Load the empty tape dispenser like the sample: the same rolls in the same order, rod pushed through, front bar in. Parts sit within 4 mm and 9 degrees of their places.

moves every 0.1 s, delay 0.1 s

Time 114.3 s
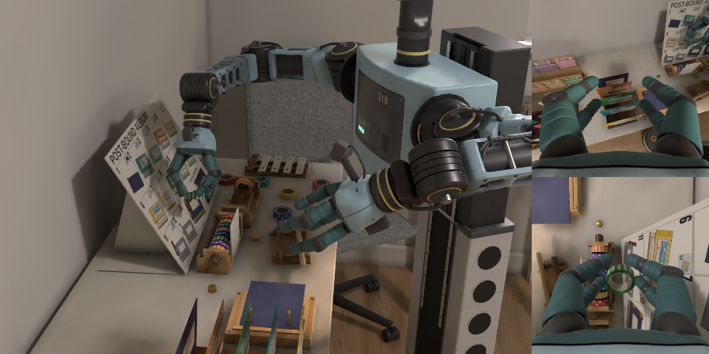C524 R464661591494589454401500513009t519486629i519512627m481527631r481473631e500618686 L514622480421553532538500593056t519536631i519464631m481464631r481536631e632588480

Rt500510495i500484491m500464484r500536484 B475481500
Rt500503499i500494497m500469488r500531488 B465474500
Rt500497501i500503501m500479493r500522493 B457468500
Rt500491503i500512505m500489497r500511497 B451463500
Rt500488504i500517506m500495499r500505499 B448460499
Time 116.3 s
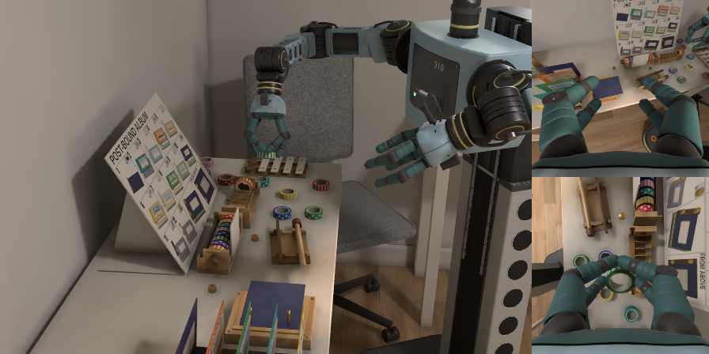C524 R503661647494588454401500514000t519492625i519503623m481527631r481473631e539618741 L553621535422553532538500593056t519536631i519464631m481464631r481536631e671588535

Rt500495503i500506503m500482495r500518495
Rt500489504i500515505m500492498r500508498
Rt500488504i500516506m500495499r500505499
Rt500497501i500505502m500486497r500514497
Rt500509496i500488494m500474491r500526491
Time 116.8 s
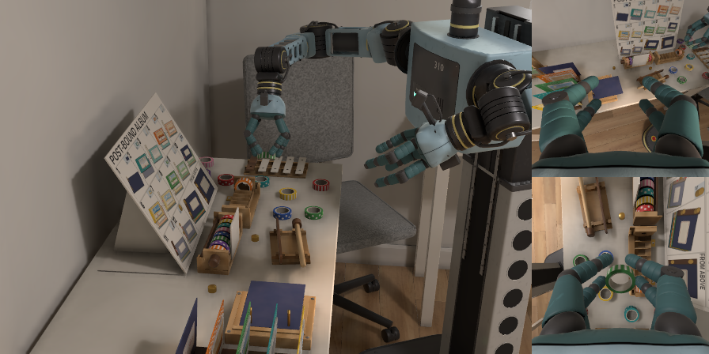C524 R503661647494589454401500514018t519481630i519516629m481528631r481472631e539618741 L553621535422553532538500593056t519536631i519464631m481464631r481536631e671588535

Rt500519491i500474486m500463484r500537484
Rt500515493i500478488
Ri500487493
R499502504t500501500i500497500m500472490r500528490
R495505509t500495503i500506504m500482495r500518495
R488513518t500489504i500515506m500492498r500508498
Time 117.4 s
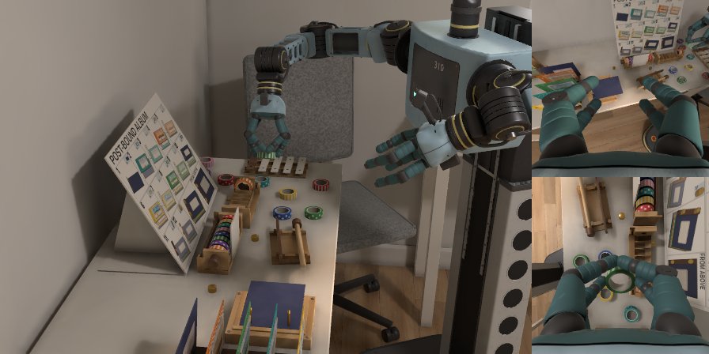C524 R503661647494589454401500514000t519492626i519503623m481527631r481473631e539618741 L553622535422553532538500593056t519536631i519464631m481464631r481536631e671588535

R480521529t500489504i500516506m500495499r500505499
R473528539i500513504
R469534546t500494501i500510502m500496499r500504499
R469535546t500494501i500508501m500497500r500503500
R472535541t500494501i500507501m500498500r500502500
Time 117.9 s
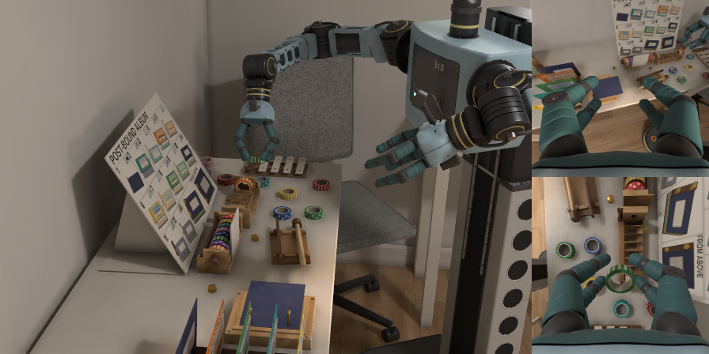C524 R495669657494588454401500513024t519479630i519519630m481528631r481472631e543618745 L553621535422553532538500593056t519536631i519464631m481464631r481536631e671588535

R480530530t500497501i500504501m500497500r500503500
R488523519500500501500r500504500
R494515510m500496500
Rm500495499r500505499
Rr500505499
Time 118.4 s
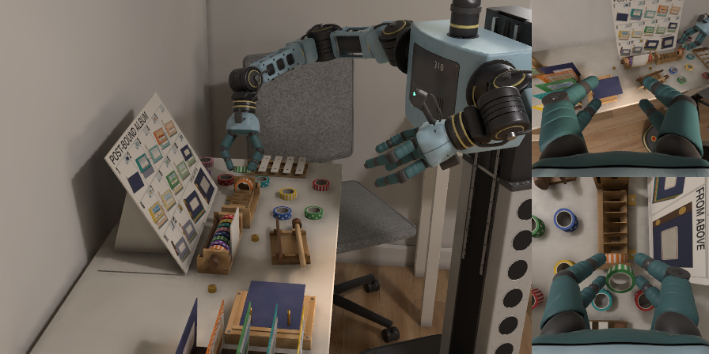C524 R487681669494588453401500513035t519474631i519526631m481529632r481471632e545620746 L553621535422553532538500593056t519536631i519464631m481464631r481536631e671588535

Rm500494499r500506499
hold
Rm500493499r500506499
Rr500507499
hold
Rm500492499r500508498
hold
R501499500r500509498
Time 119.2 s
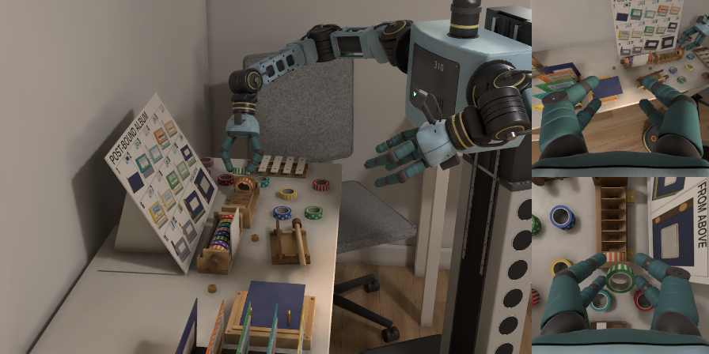C524 R486681669494588454401500513035t519474631i519526631m481528632r481472632e545620746 L553621535422553532538500593056t519536631i519464631m481464631r481536631e671588535

Rm500491498
Rr500509498
Rm500490498
Rr500510498
Rm500489498
Rm500489497
R501500500
R501503500m500488497r500511498
R501506499r500511497
R501510498m500488497r500512497
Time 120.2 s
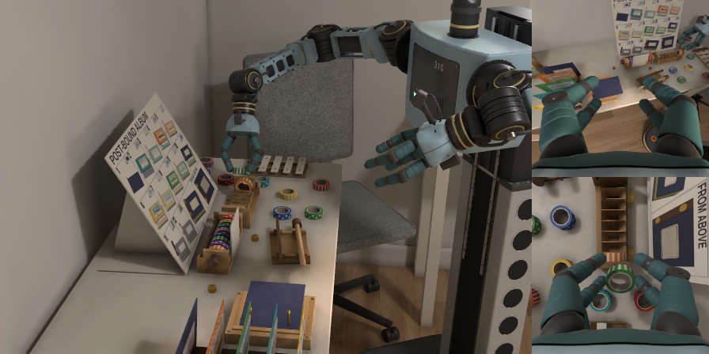C524 R486682669494588454401500513035t519474631i519526631m481528631r481472631e545620746 L553621535422553532538500593056t519536631i519464631m481464631r481536631e671588535

R500512496
R500512494r500513497
R500510491m500487497
hold
R500501496
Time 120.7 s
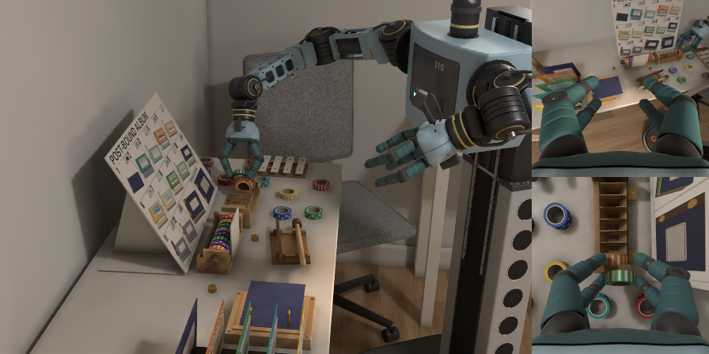C524 R486686667494588454401500513035t519474631i519526631m481528631r481472631e544622745 L553621535422553532538500593056t519536631i519464631m481464631r481536631e671588535

R501493501r500514497
R501485503m500486497
R501474500498500500500m500486496
R502467494495500501500r500515496
R502471483490500501500m500485496
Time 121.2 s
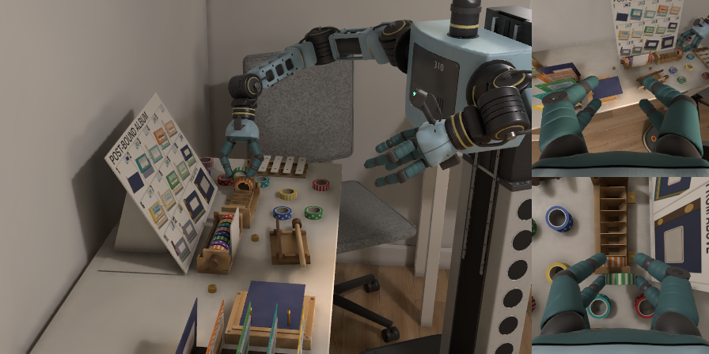C524 R486683667494588453401500513035t519474631i519526631m481528631r481472631e544622745 L553621535422553532538500593056t519536631i519464631m481464631r481536631e671588535

R502479472484500502500
R503488464480499502500r500516496
R503494462479500503500
R502498469482500502500m500484496
R502501479487500502500r500517496
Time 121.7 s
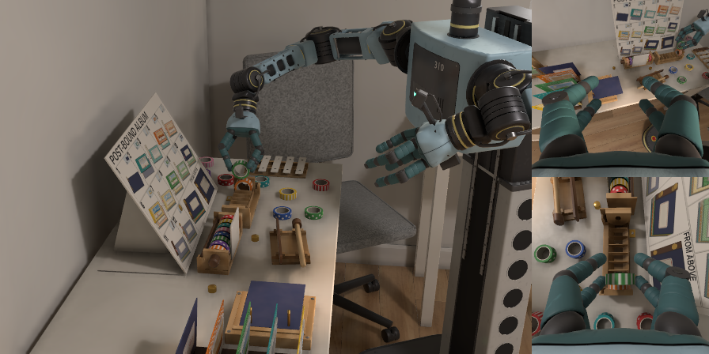C524 R487675656492577437401500513035t519474631i519526631m481527631r481472631e544622745 L553621535422553532538500593056t519536631i519464631m481464631r481536631e671588535

R501501488
R501501495
Rm500483496
Rr500518496
Rr500518496
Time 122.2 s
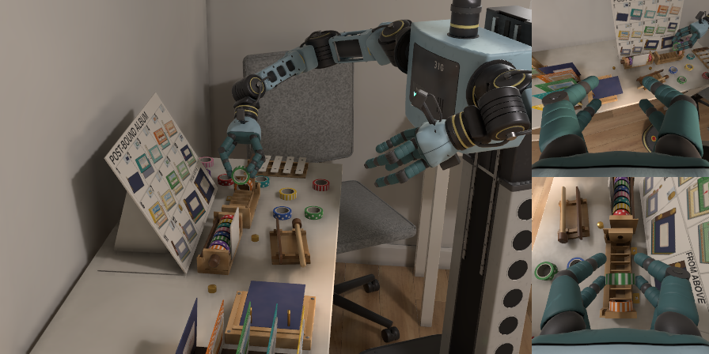C524 R487675650491570429401500513035t519474631i519526631m481527631r481472631e544624744 L553621535422553532538500593056t519536631i519464631m481464631r481536631e671588535

Rr500518495
Rm500482495r500518495
hold
Rm500481495
Rr500519495
Rr500519494
hold
Rm500480494
R501500501501500500500r500519494
R501501501503500500500
R501503501505500499500m500479494r500520494
R500508501505500499500e495498496
R500514501
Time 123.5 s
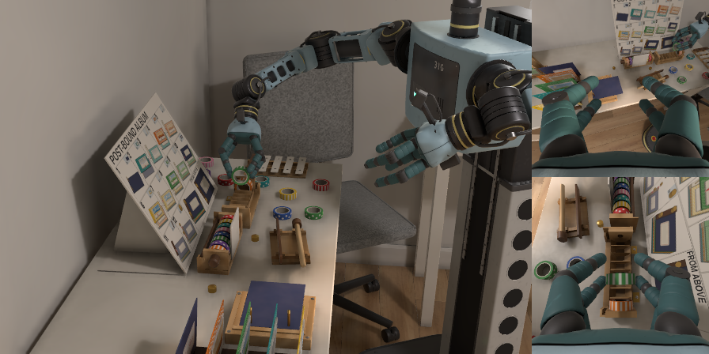C524 R487676651491571431401500513035t519474631i519526631m481528631r481473631e544624744 L553621535422553532538500593056t519536631i519464631m481464631r481536631e671588535

R501518501502500500500
R501517501m500478494
R501513501m500478493r500520493
hold
Rm500477493r500521493
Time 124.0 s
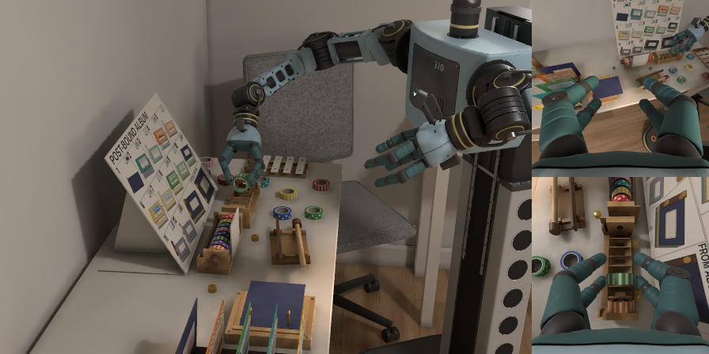C524 R487681651491574433401500513035t519474631i519526631m481528631r481473631e543625743 L553621535422553532538500593056t519536631i519464631m481464631r481536631e671588535

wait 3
Rm500476492
Rr500522493
hold
hold
R501500500501500500500m500475492
R501501500502500500500
R501503500503500500500
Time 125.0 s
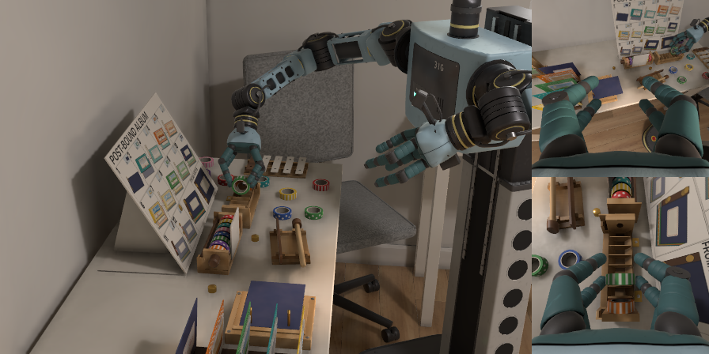C524 R487683651491574433401500513035t519474631i519526631m481527631r481473631e543626742 L553621535422553532538500593056t519536631i519464631m481464631r481536631e671588535

R501506500504500499500r500523493
R501509500
R501512500m500474492
R501512501m500474491
R501510501t500494500i500506500m500479493r500518494
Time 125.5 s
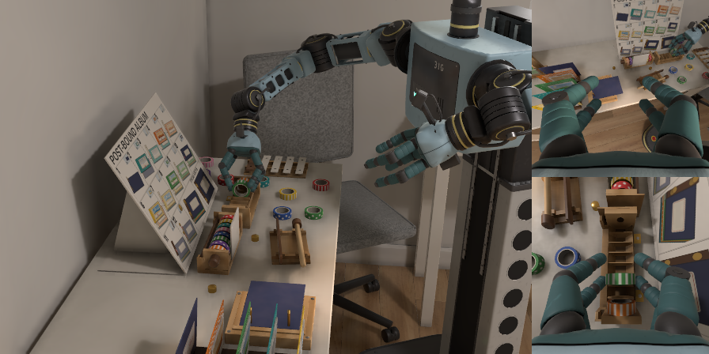C524 R487686651492577436401501513035t519474631i519526631m481527631r481473631e542626741 L553621535422553532538500593056t519536631i519464631m481464631r481536631e671588535

R501506501t500488500i500512500m500487495r500511496
Rm500489496r500509497
Rm500491496r500508497
Rm500493498r500506498
Rm500496498r500505498
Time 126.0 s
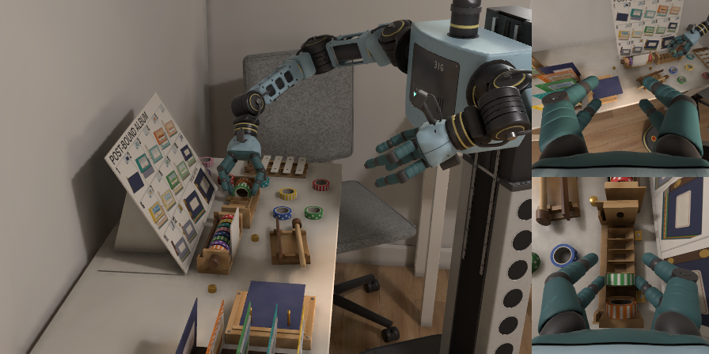C524 R487688651492577436401500513058t519463631i519537631m481527630r481471630e542627741 L553621535422553532538500593056t519536631i519464631m481464631r481536631e671588535

Rm500498499r500503499
Rm500500499r500502500
Rm500501500r500501500
Rm500503501r500499501
Rm500504502r500497501
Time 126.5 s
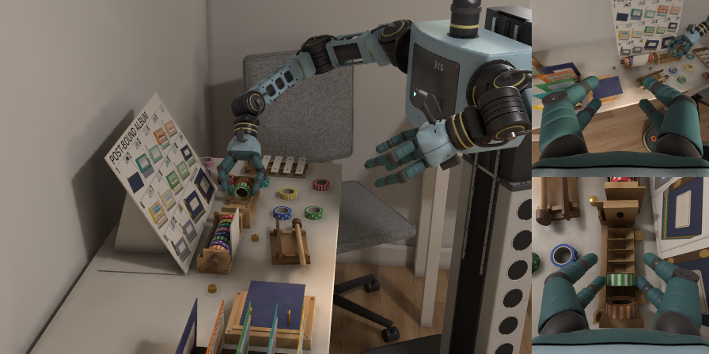C524 R487688651492577436401500513059t519463631i519537631m481529629r481470630e542627741 L553621535422553532538500593056t519536631i519464631m481464631r481536631e671588535

Rm500505502r500496501
Rm500506501r500494501
Rm500506500r500494500
hold
hold
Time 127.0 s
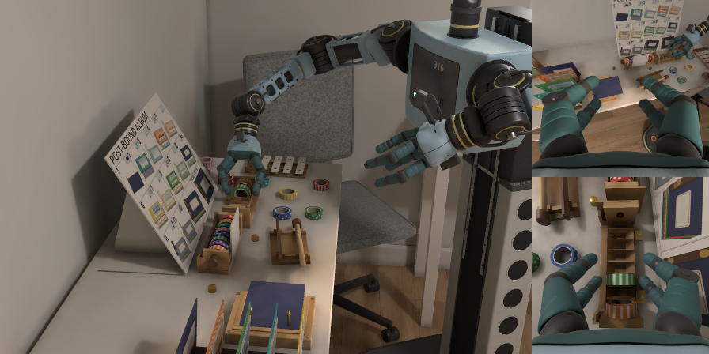C524 R487688651492577436401500513059t519463631i519537631m481536631r481464631e542627741 L553621535422553532538500593056t519536631i519464631m481464631r481536631e671588535

hold
R501500500
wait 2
R500495501t500503500i500496500m500495500r500504500
R500488501t500506499i500490499m500490499r500510499
R500476503500501501500t500502500i500496500m500496500r500504500
R499466507500502501500t500498500i500502500m500502500r500498500
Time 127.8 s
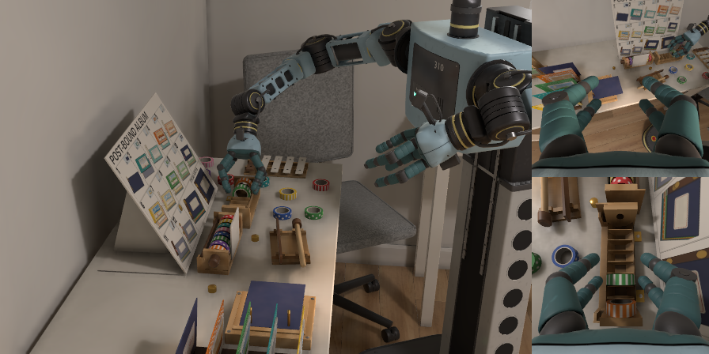C524 R487686651492577436401500513050t519466631i519532631m481532631r481467631e542627741 L553621535422553532538500593056t519536631i519464631m481464631r481536631e671588535

R494462518500506500500t500497500
R490464531499510500500
R484471546499515500500
R480478558499519500500
R478486565499521500500
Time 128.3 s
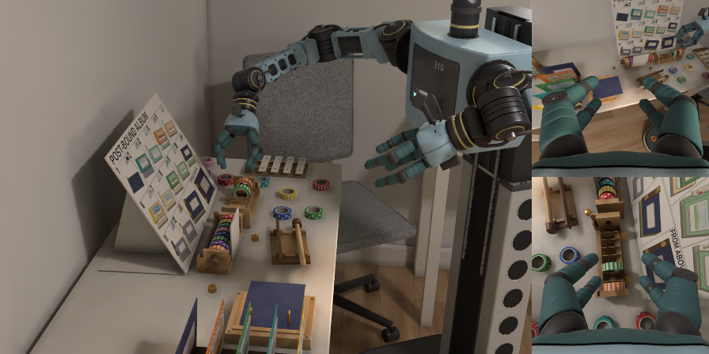C524 R483673661484576437403500525056t519464631i519536631m481536631r481464631e546621747 L553622535422553532538500593056t519536631i519464631m481464631r481536631e671588535

R477491568499523501500
R476497569499523501500
R476500569499523501500
R476505569500523501500
R476509569500523501500
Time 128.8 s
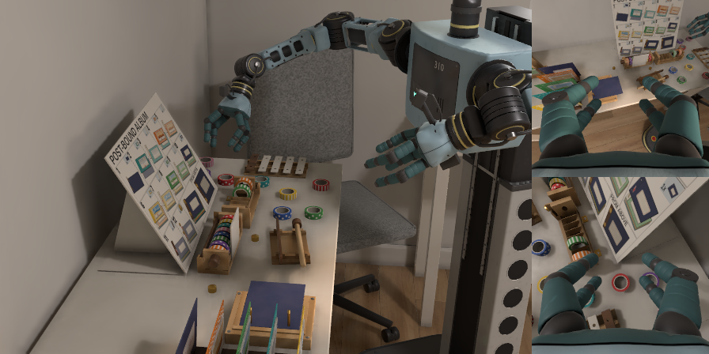C524 R473671688465575444415500552056t519464631i519536631m481536631r481464631e557614755 L553621535422553532538500593056t519536631i519464631m481464631r481536631e671588535

R477514568500523501500
R478518565500522501500
R482522557500519501500
R485524546500516501500
R491522531
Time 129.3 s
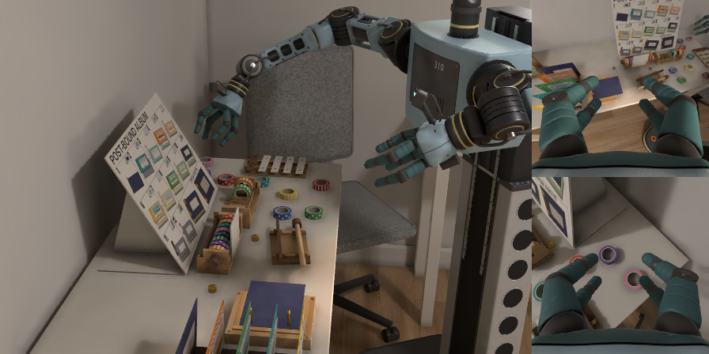C524 R464677713450574455433500575056t519464631i519536631m481536631r481464631e561611757 L553621535422553532538500593056t519536631i519464631m481464631r481536631e671588535

R495517517500506500500
R499510507
hold
R501501501
hold
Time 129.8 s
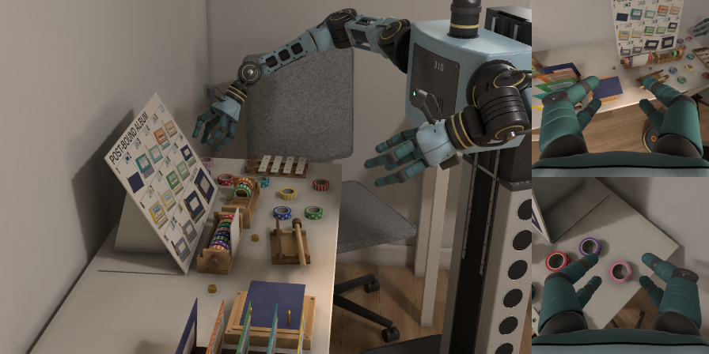C524 R462683719447574459439500579056t519464631i519536631m481536631r481464631e560613757 L553621535422553532538500593056t519536631i519464631m481464631r481536631e671588535

R501500500
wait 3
R499503498
R497508496
R494516493
R491522492
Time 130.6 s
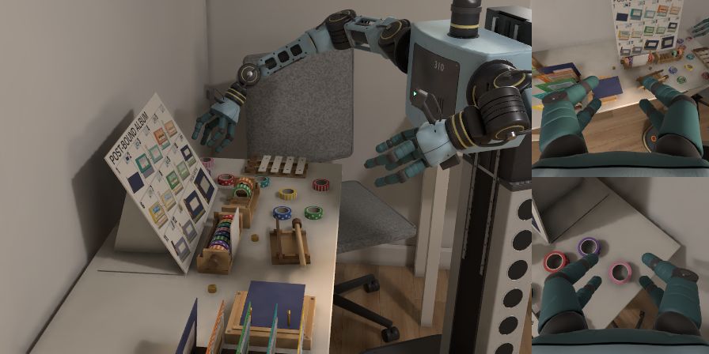C524 R461684718447574459439500579056t519464631i519536631m481536631r481464631e560613757 L553621535422553532538500593056t519536631i519464631m481464631r481536631e671588535

R492523492
R494522494
R497516496
R498511498
R499506499
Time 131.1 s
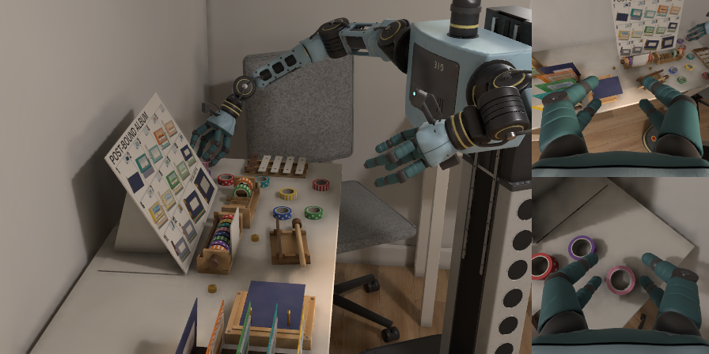C524 R458693716447574459439500579056t519464631i519536631m481536631r481464631e555619754 L553621535422553532538500593056t519536631i519464631m481464631r481536631e671588535

hold
hold
Rt500506500i500495500m500494500r500506500
Rt500510500m500490500r500510500
Rt500505500i500495500m500495500r500505500
